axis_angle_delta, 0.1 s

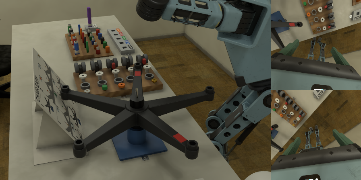R 402 -158 454, 0 0 -100, 0 -100 0, 110. L 413 127 394, 0 0 -100, 0 -100 0, 110. Base. Camera 114 1514 803, 22 -83 -52, -97 -25 0

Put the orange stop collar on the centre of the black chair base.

right position: 0.0 -0.1 0.0
left position: 0.0 -0.1 0.0; rotation: -0.12 -0.98 -0.14 0.1
base: 0.7 2.7 -4.5
